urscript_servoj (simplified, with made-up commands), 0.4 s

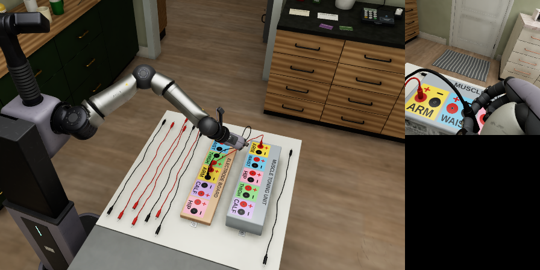R joints 118 29 -73 87 -66 42 151, 337 -681 185, 57 0 -82, -11 -99 -7, 0, tips 16 30 89, 16 47 91, 6 38 53, -8 36 47. Torso joints 777. Base. Camera -641 -885 1185, 67 25 -69, 35 -94 1
servoj([2.0529, 0.4975, -1.2702, 1.5174, -1.1606, 0.7275, 2.6339])
rq_move(254)
set_thumb([0.016, 0.030, 0.089])
set_index([0.016, 0.047, 0.091])
set_middle([0.006, 0.038, 0.053])
set_ring([-0.008, 0.036, 0.047])
set_torso([0.777])
set_base([0.000, 0.000, 0.0000])

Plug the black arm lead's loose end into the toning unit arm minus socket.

servoj([1.9391, 0.6718, -1.0799, 1.1197, -1.0035, 0.6280, 2.6542])
rq_move(255)
set_thumb([0.018, 0.052, 0.073])
set_index([0.021, 0.026, 0.074])
